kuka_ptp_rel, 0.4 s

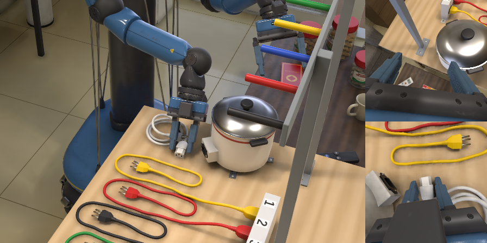R joints -40 19 71 -38 -75 72, 576 24 20, 59 -28 -76, -46 -89 -2, 36. L joints 11 1 131 7 -86 147, 540 282 219, 72 3 -70, -27 -91 -31, 94. Torso joints 638. Camera 1685 -262 1094, -73 19 -65, 21 98 4

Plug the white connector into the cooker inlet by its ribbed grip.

R: PTP_REL {A1 -0.72, A2 -0.59, A3 0.69, A4 -0.14, A5 -0.51, A6 0.53}
